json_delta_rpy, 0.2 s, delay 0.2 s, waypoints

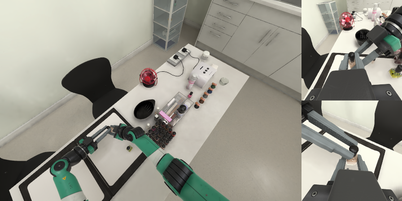R 479 173 76, 44 63 -64, 82 -57 0, 29. L 473 179 124, 59 -69 -43, -76 -65 0, 17. Base. Camera 261 -18 763, 44 -13 -89, -28 -96 0

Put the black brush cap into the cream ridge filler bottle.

{"right": {"position": {"x": -0.2, "y": 0.4, "z": -0.5}, "grip": 0.00}, "left": {"position": {"x": -0.1, "y": 0.0, "z": -5.3}, "rotation": {"roll": 0.0, "pitch": 0.3, "yaw": -0.3}, "grip": 0.00}, "base": {"forward": -0.2, "left": -0.3, "turn_left": 0.0}}
